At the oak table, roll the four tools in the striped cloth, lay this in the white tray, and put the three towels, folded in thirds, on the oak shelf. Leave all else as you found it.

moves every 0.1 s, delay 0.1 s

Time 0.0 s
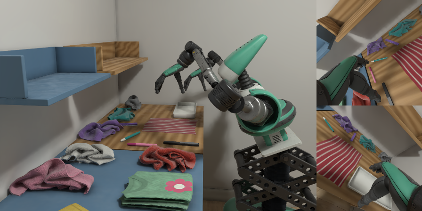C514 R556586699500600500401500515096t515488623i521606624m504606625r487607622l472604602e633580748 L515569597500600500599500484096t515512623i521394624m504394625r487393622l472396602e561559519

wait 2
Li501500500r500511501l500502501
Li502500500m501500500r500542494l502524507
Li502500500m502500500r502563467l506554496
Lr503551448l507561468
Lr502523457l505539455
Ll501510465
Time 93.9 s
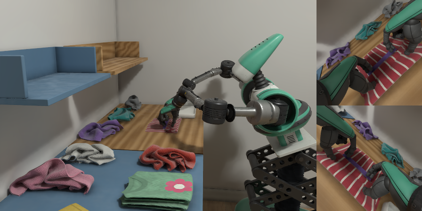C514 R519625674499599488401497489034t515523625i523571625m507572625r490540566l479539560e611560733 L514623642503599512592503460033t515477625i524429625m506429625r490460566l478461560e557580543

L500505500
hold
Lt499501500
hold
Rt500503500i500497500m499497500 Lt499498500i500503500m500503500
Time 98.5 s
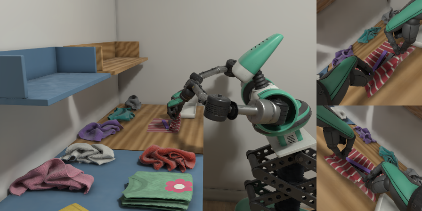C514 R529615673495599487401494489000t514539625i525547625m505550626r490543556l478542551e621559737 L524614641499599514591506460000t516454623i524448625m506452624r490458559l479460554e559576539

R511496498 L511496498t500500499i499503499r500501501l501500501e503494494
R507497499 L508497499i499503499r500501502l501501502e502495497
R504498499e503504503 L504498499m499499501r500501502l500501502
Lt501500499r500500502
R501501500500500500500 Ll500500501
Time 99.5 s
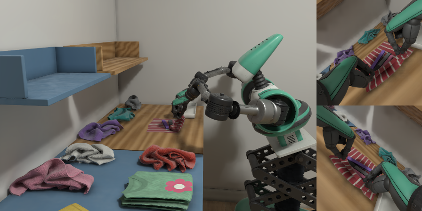C514 R534613672493599487401491489000t514539625i525547625m505550626r490543556l478542551e625561739 L529612640497599515591508460000t516455622i525448626m505451625r490458560l478460554e560574537

R501500500 Li499501499
R503499500 L500499500t500506501i501496501m500494502r500501501l501500501
R507499501500500499500 L499499500499500499500t500520502i501482502m499479503r500501503l500500502
R510499501500500498500 L498499499499500498500t500532501i501473501m500473502r500501505l500500503
R512499501500500497500 L497499499499500498500t500528500i499475499m501475499r500501505
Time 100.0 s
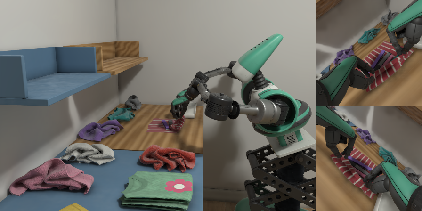C514 R536613673494599487401492489000t514539625i525547625m505550626r490543556l478542551e626562739 L529612640498599514591507460014t516467624i526438628m504438627r490459562l478460556e560574537

R512499502500500497500 L496499498499500497500i498484498m501484498r500500502l500500502
R513499502500499497500 L496499498499500497500t499506500m501492499r500500501
R513499501501499497500 L497499498499500498500i499498499
R512499501501500497500 L497499499499500498500l500501501
R511499501500500497500 L498498499499500498500
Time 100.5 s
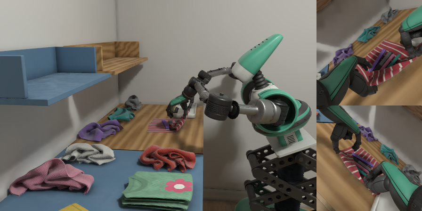C514 R542612673498599488401497489000t514539625i525547625m505550626r490543556l478542551e630563741 L527611639502599512592503460057t516489624i524418626m506417626r490460566l478460558e559574538

R508499501500500498500 L498499499499500498500t500499500m501501500
R505499501 Ll501500501
hold
hold
hold
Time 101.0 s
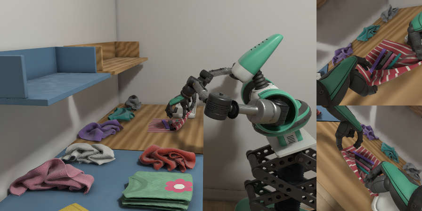C514 R545612674501599488401500489000t514539625i525547625m505550626r490543556l478542551e632564742 L526611639505599511592500460055t515489624i524418625m507418626r490460566l479461560e559574539

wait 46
L500500501500502500500
L499502502499504500500
L498505505498509501500
L497508508498513502500
L496509510498515502500
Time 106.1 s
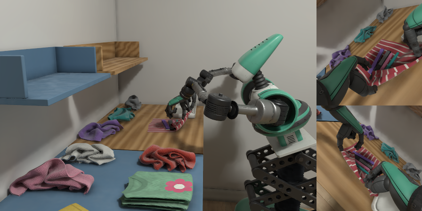C514 R545612674501599488401500489000t514539625i525547625m505550626r490543556l478542551e631564742 L526612640505599509589500454055t515489624i524418625m507418626r490460566l479461560e559575539

L496510510498516502500e498503505
L496510508498514502500e498503505
L498511506498511501500
L499512504499507501500
L499511502
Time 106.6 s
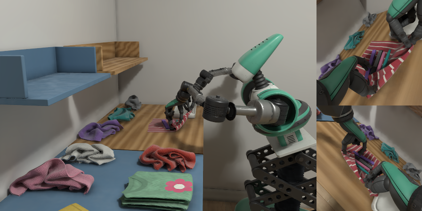C514 R545612674501599488401500489000t514539625i525547625m505550626r490543556l478542551e631564742 L524618644504600504574500433055t515489624i524418625m507418626r490460566l479461560e557578542

L500510500
L501509500500500500500
L500507500
L500504500
hold
